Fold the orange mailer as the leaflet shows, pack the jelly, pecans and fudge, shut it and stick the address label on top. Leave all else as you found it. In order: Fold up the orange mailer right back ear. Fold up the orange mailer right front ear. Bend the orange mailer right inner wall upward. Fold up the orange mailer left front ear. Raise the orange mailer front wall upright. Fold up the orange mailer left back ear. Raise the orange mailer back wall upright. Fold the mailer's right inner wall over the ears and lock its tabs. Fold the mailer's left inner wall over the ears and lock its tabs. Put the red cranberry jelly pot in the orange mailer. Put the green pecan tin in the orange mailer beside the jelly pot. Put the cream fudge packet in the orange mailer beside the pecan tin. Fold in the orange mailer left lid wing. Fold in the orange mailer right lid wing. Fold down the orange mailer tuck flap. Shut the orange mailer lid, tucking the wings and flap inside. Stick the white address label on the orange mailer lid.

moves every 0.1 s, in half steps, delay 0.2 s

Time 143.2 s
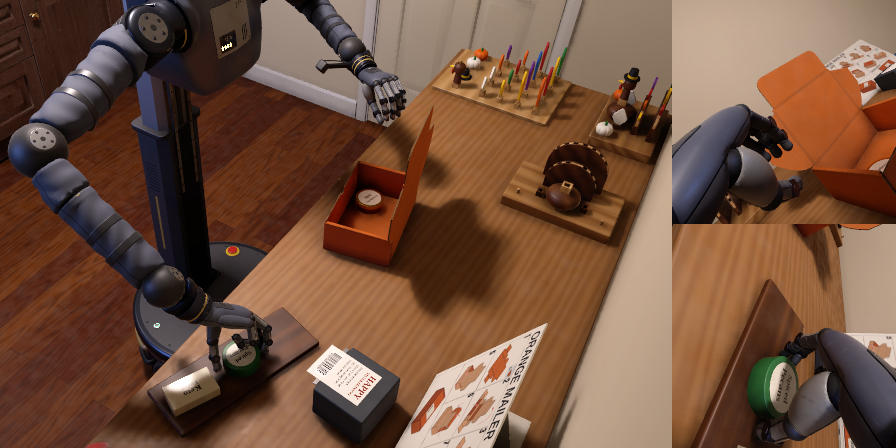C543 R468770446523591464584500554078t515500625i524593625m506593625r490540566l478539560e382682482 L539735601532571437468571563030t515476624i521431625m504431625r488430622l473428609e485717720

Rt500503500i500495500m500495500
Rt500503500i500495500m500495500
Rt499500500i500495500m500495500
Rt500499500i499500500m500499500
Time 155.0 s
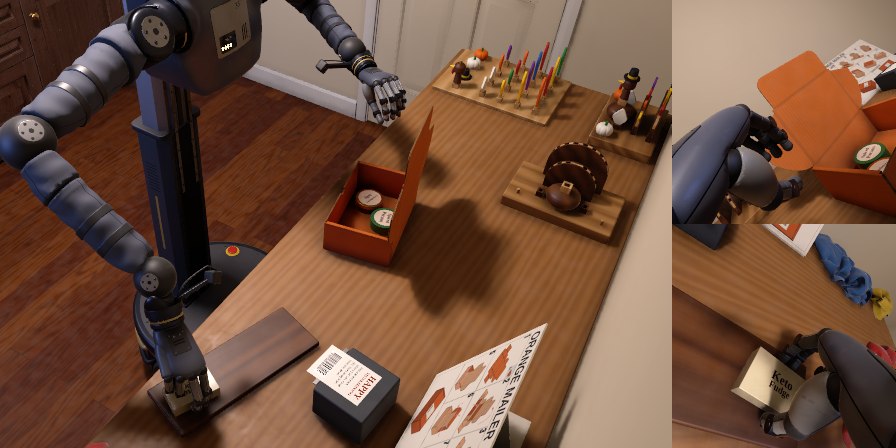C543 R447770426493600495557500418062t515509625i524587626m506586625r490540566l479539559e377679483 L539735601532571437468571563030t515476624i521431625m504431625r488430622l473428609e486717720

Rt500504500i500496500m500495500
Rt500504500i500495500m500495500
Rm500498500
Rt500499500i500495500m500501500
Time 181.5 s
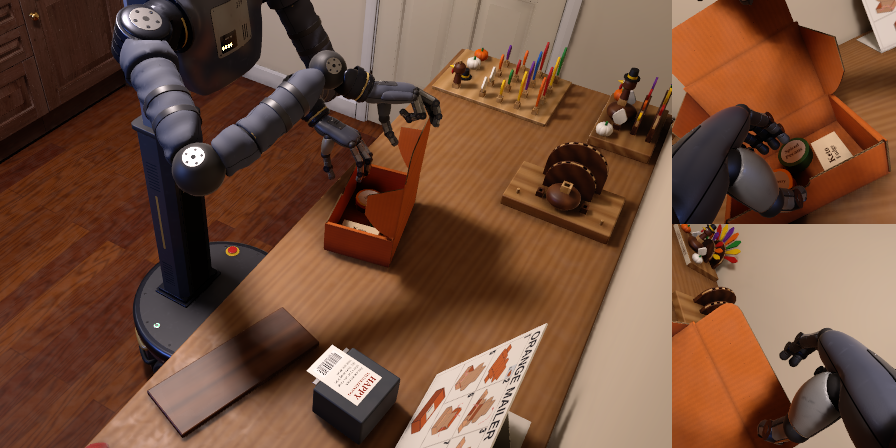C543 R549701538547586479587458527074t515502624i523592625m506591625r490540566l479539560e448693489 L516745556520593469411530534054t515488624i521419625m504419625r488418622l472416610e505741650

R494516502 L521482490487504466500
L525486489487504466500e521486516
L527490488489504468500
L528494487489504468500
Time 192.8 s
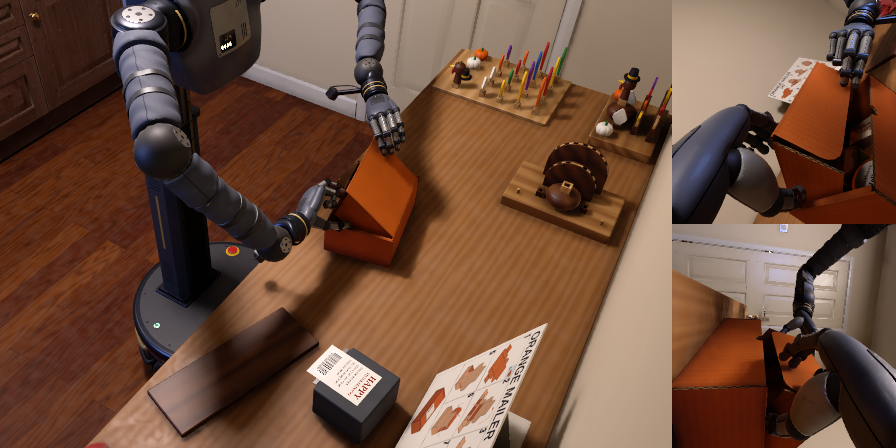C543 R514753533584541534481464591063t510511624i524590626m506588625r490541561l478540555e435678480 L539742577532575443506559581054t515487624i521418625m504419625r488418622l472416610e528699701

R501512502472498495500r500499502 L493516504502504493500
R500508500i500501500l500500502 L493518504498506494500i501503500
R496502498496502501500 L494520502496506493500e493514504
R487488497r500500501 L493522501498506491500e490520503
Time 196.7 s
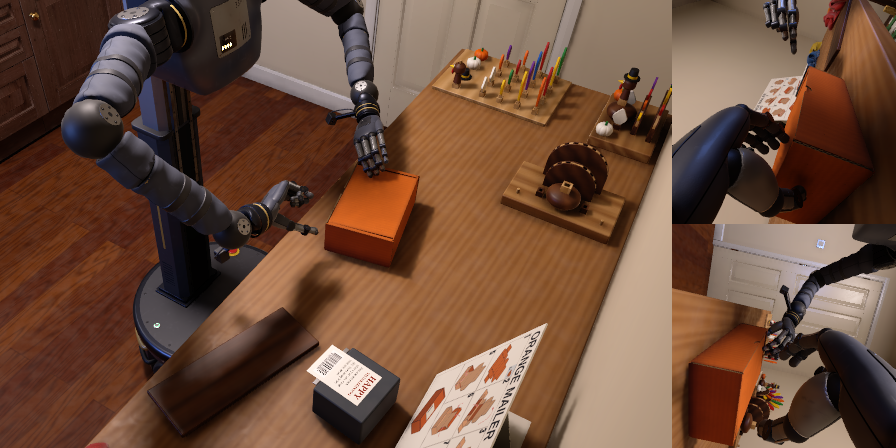C543 R496743518586545525480485597074t515502624i524591626m506591626r490540566l479539559e409664476 L535759578540568438533552579054t515487624i521419625m504419625r488418622l472416610e514717702

R491510452525528495500t500511500i500489500m500488500 L495482497513500510500t500490500m500512500r500512499l500510499
R490508451525528495500t500510500i500488500m500488500e463538505 L493476498517502511500t500496500m500505500r500506499l500504500
R492510450525528495500t500509500i500488500m500489500e465534506 L490474498520506515500t500502500r500502500
R490512448525528495500t500509500i500494500m500494500e474532506 L489472496520506515500t501489497i500508499m500501499r500497500
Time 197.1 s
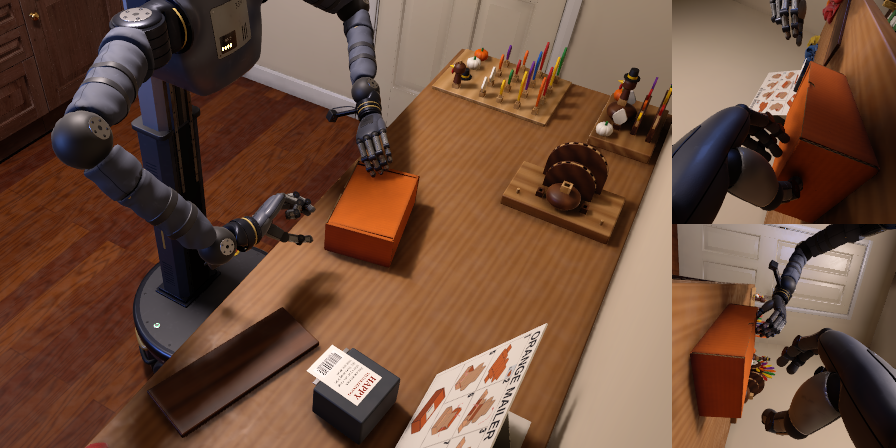C543 R495744510591539515498468595049t515515624i524579626m506578626r490540566l479539559e403671476 L537758578541571442530549582036t515477624i521419625m504432625r488431622l473428609e518713702

R492510450525528495500t500503500i500496500m500497500e481528505 L492472496517506514500t503474491i499516498m500505497
R492510450524528498500t500503500e488524505 L500476497513502510500t504464485i499520496m500508496
R493510451524528498500t500503499i500496499m500497499e488522505 L504478499511498507500t503470487i499517496m500510497r500503500l500503500
R491510452525528495500t500502500i500499500m501500500e487524506 L504478499511498507500t502484493i500512497m500508498r500505500l500505500
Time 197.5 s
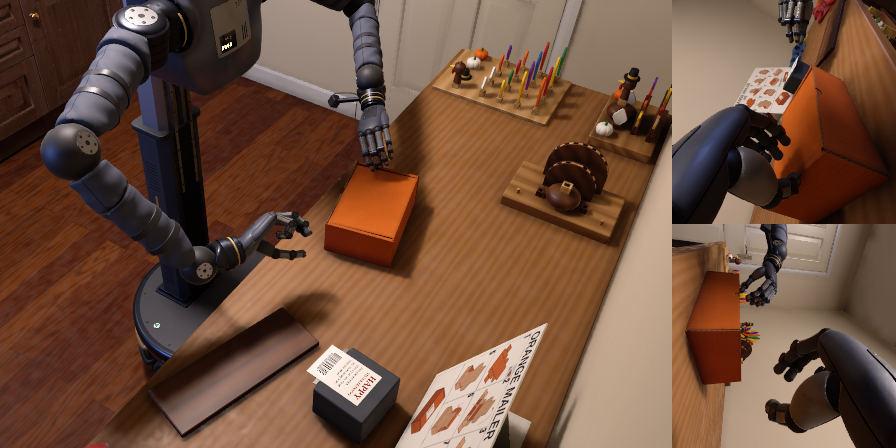C543 R493746498594535503516450585029t515525624i524569626m506568626r490540566l479539559e397678477 L535753578533581451528542587022t516468622i521427625m504436624r488432621l472429609e522709700

R490508451525528495500 L509480498511500507500t497525511i501495503m500494503r500503500l500503500
R492508450523528496500m500501500 L510480497511500509500t497526511i501497503m500491504r500502500l500502500
R494510450523528496500 L512480498511500509500i500498502
R493510451526528497500 L512482498511500507500i500501501
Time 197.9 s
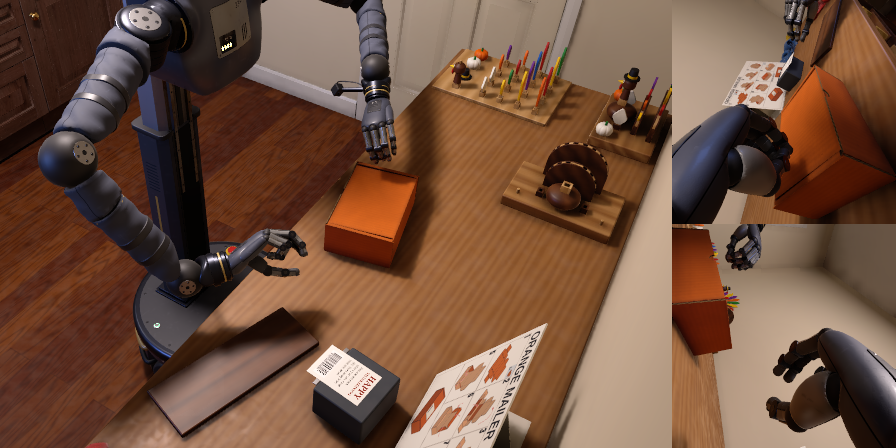C543 R491748487594533489531435569025t515527624i524567626m507567626r490540566l479539559e395683478 L537748578529586458525535590000t518447615i521438623m504444622r488435621l472433610e527705698

R493508451526526497500 L514484498511498507500
R493508451523526496500 L516484497511498507500i500501500
R493508451523528496500 L517486499511500507500
R494508450526528497500 L519488497511500507500
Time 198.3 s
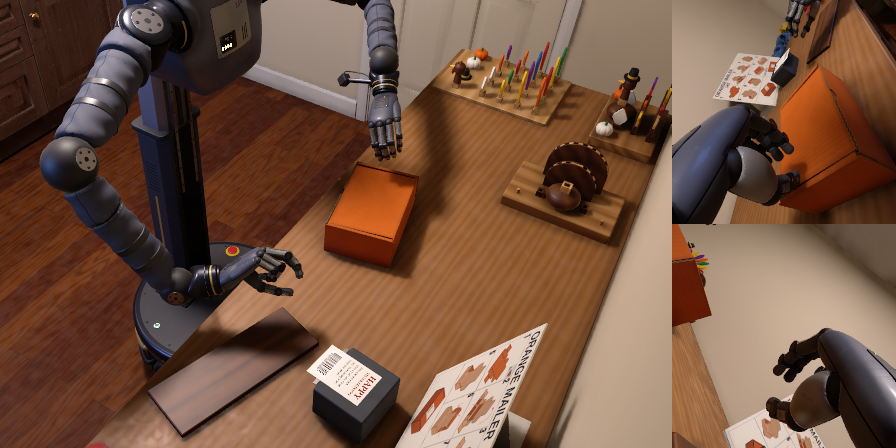C543 R490750475591534476541422548025t515527624i524567626m506567625r490540566l479539559e395686479 L539744578524591466522529593019t515470624i521436626m504436625r488436621l473433610e531700695

R496510451526528497500 L519488497512500508500
R500510450523528496500 L516490497512500508500
R504510449523528496500 L513494497511498507500
R511510451526528497500 L513496497511498507500
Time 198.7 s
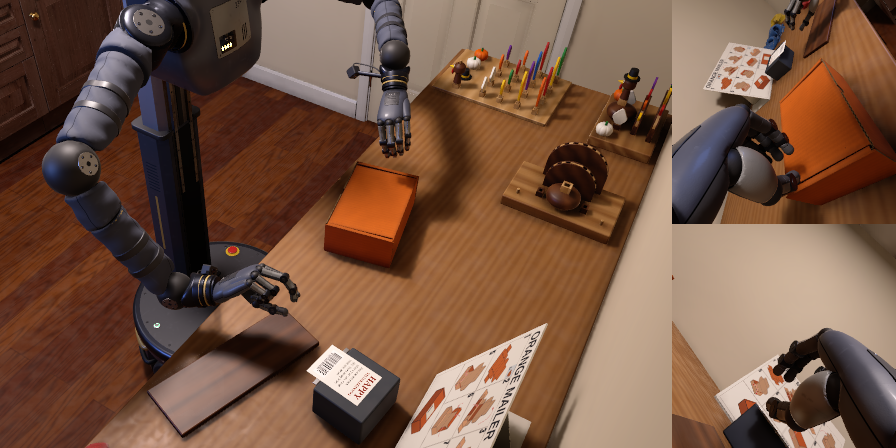C543 R488753463586537465546414522025t515527624i524567626m506567625r490540566l479539559e395689480 L543742578518595474521522595019t515470624i521436625m504436625r488436621l473433610e534698692

R517510455526528497500 L512496498511500507500
R524512457524528498500e526510499 L512498498511500507500
R529512460523528496500 L510498497511498507500
R530510470522526498500 L509500498511498507500
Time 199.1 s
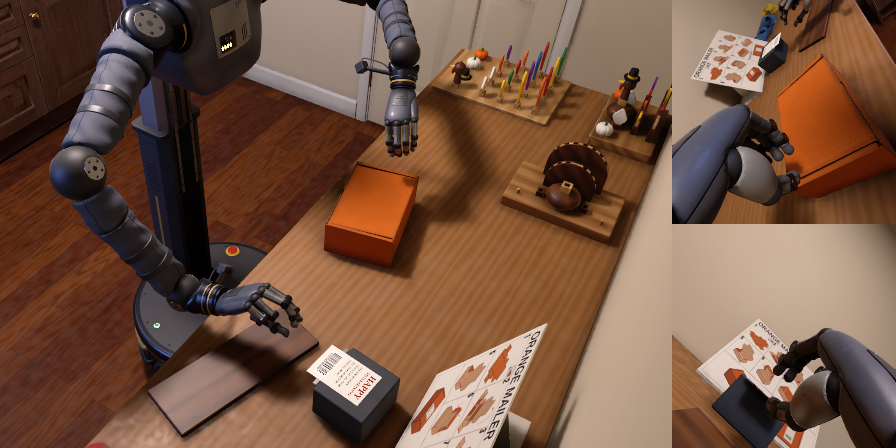C543 R490755452578543455546411495025t515527624i524567626m506567625r490540566l479539559e398692480 L545741577513598482519515597019t515470624i521436625m504436625r488436621l473433610e537696687

R525508479520522499500 L507498499511500507500
R517504486512514498500 L504498499512500508500
R511502491 L504498499509500508500
L503500497505500503500
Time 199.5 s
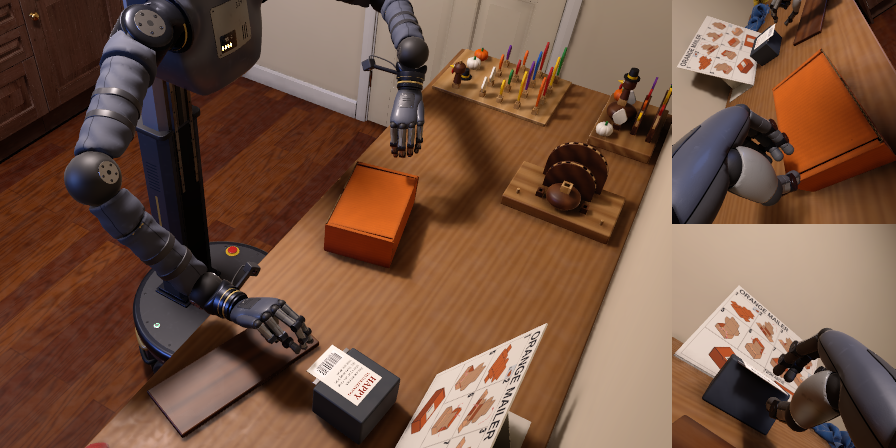C543 R496758444570550449541413472025t515527624i524567626m506567625r490540566l479539559e403694480 L547740577508599491518508598019t515470624i521436625m504436625r488436621l473433610e539695683

L502500499
hold
hold
hold
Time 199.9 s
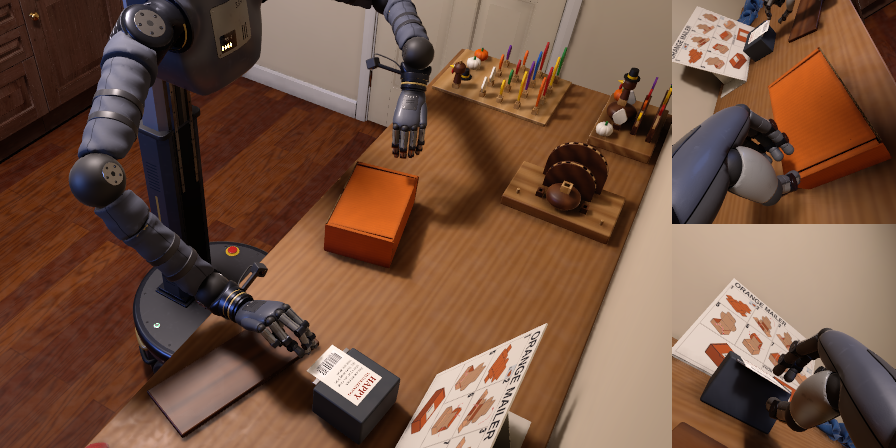C543 R497759443569550448540413470025t515527624i524567626m506567625r490540566l479539559e405695480 L548740577505600496518503598019t515470624i521436625m504436625r488436621l473433610e540695680

hold
hold
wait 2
R520500486
R538500473
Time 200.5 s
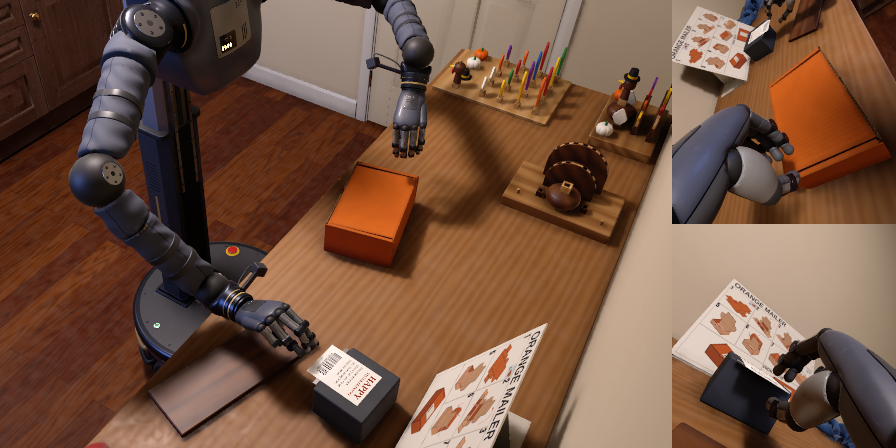C543 R497758443569550448540413470025t515527624i524567626m506567625r490540566l479539559e405695480 L548740577505600496518504598019t515470624i521436625m504436625r488436621l473433610e540695681

R541500474
R530500480
R518500487
R509498492
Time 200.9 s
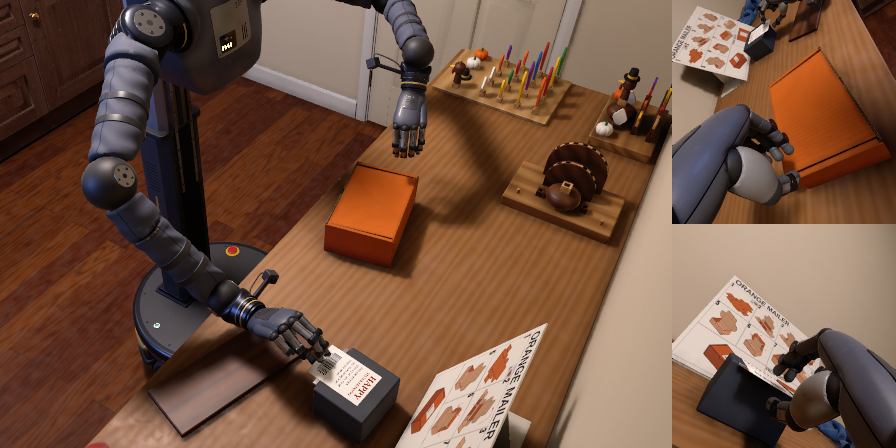C543 R505758438569550448540413470025t515527624i524567626m506567625r490540566l479539559e409697481 L548740577505600496518504598019t515470624i521436625m504436625r488436621l473433610e540695681

R505498496
R502500499
hold
hold
